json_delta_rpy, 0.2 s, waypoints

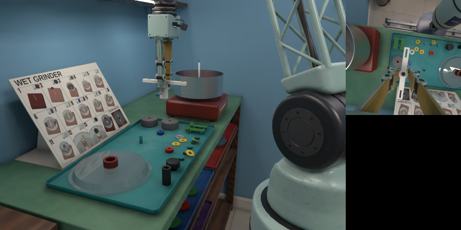R 536 -400 208, 1 2 -100, -1 100 2, 34. Base. Camera 114 549 408, 36 -88 -31, -93 -38 0

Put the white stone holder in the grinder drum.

{"arm": {"position": {"x": -8.7, "y": -53.1, "z": 25.0}, "rotation": {"roll": -0.9, "pitch": 0.4, "yaw": -0.1}, "grip": 0.14}}
